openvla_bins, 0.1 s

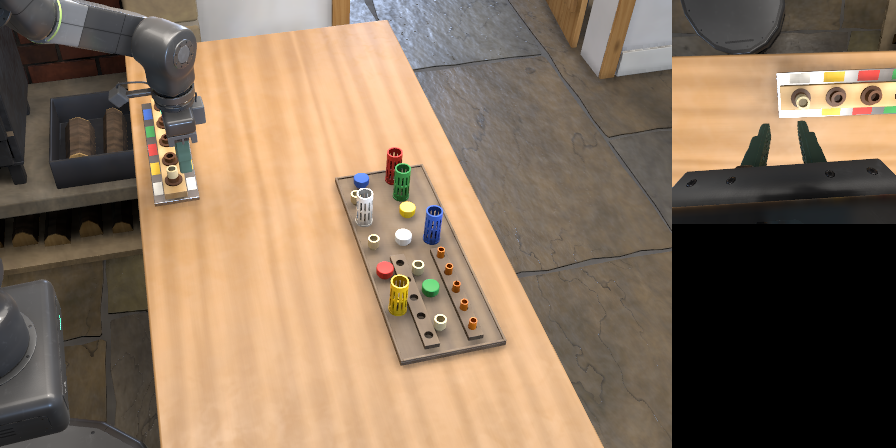R -263 -114 1447, -1 70 71, -28 -68 67, 33. Base. Camera 1040, 0 -71 -71

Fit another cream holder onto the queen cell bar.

144 133 117 128 128 128 76 128 128 128
